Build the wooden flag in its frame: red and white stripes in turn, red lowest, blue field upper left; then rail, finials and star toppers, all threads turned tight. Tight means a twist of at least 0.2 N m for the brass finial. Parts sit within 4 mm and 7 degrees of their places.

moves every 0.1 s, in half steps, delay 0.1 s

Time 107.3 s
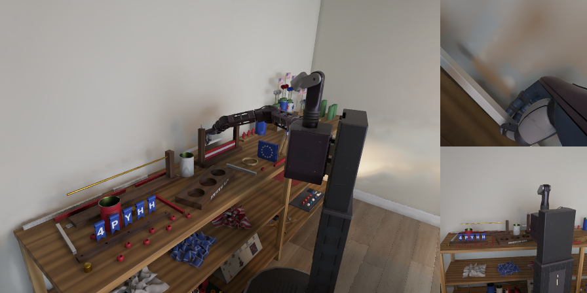C522 R481652652485598511419481556008t514528604i517549606m503548605r489546602l477545592e571599629

R540410499t498508498i500494498m500499500r500499500
R542404498501498502500t498506498i500495498m500500499r500499500
R543402500m500501500e550462509
R543404500503500501500t499506498e545462506
R542406498503500501500t500509497i500495498m500498499r501498499e541468503
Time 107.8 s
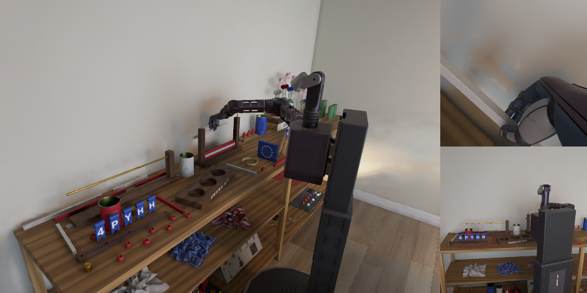C522 R492628652483598512419480555009t512527604i518548605m503549605r489546603l477545592e585590632

R539412497t500514495i500493497m500497498r501497499e540474502
R535424498t500516495i500492497m500496499
R529434500501500502500t501518494i499490496
R521448498t501519493i499489496m500496499r500496498
R513470498t501518493i499490496
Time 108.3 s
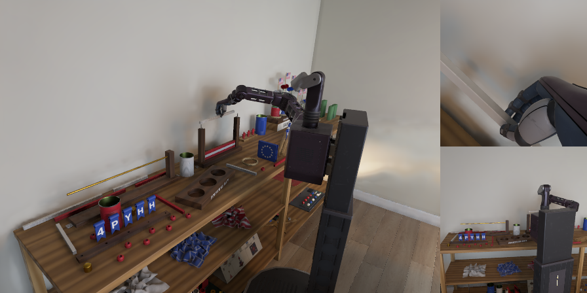C522 R501607653482597514419478555007t513528604i518548605m503548605r490546603l477545592e594583633

Rt500515495i499491497
R501498497t500513496i500492497m501498499r501498499
Rt499511496i500493497
Rt499509497i500494498m500499499r500499500
Rt499508497
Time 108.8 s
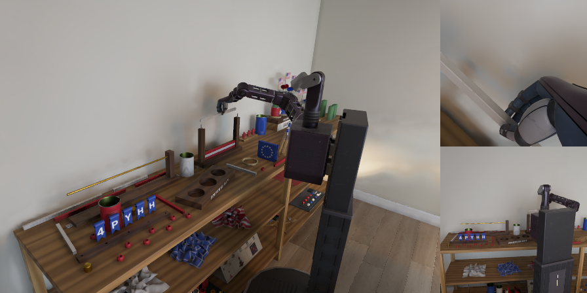C522 R502605653482598514419478554008t513528604i518548605m504547605r490546602l477545592e595582633

R502508496502500503500t499511497i499494498
R507522493505498507500t500513496i499492497m500498499r501497499
R512530492507498510500t500516495i500491497m501497499
R513530491507500510500t500515495
R509520492505500507500
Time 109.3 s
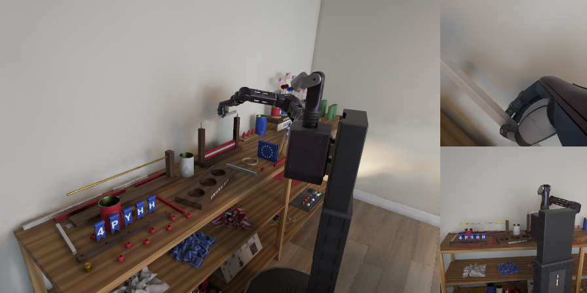C522 R503610652477596517420472553008t513528604i518548605m503548605r490546603l477545592e598585634

R504510495t500513496i499492497
Rt500512496i499493497m500498499
Rt500511496
Rt499510497i499494498
R501500497503500505500r500498499
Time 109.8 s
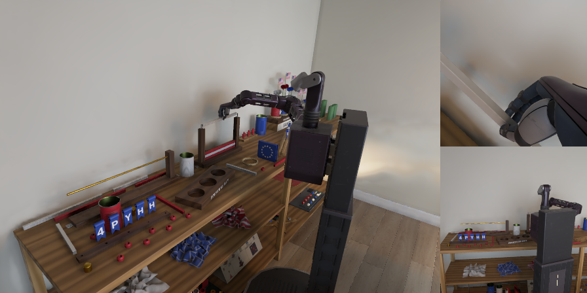C522 R504612652475595518421470553008t513527604i518548605m504548605r490546603l477545592e601587634

R502502496508500512500t500513495i500492497
R504506495510500518500i500492497r500498499
R504508495511498519500t500514496i500491497m500497499l500499500
R502510496510498515500t500516495i499491497
R501510497t501518494i499490496m500496498r500497499
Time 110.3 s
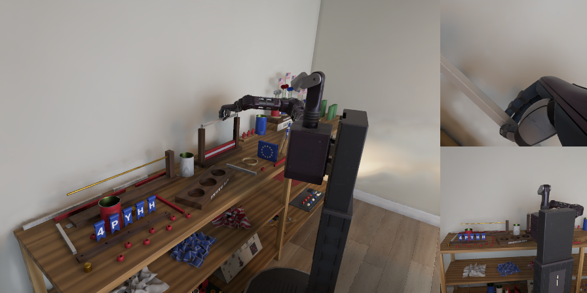C522 R504613652464590525425456549008t513527604i518548605m504547605r490546602l477544592e605590635

R498508494503500501500t500515495i499491497m500497499
R497506492t500512496i499492497
R495504493500500500500t500511497i500493498m500498500
R495502493498500501500t499509497i500494498
R499500491t499508498i500495498m500499499r501498499
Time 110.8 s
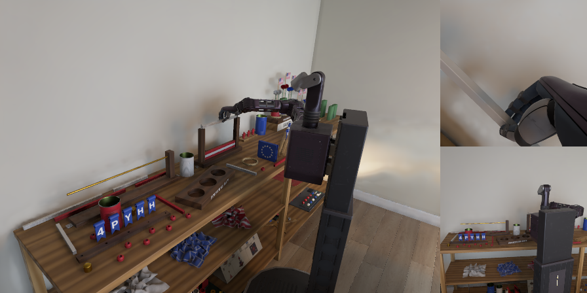C522 R504615651462589526426454549008t513527604i518548606m504547605r489546602l477544592e605592635

R500502490498500501500t500506498i500496498m500499499
R502502492t500505499i500497499r500499499
R503500493t501506499i500496499
R505498497t502511497i499494498
R506498498t502512497
